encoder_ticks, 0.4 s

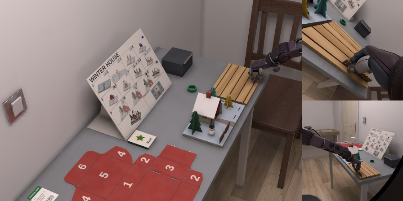R joints 93 82 -121 94 67 -23 29, 477 -436 35, 7 0 -100, 100 -1 7, 0, tips 12 35 105, 19 46 106, 6 46 105, -8 34 51, -17 33 46. Torso joints 633. Base. Camera 95 1184 1242, 39 -67 -63, -88 -46 -5
3102,2980,669,3112,2810,1790,2380,0,12,35,105,19,46,106,6,46,105,-8,34,51,-17,33,46,633,0,0,2048

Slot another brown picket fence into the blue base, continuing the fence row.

3128,2997,687,3130,2841,1748,2344,0,14,47,100,19,41,103,5,41,103,-8,34,49,-17,33,44,633,0,0,2048
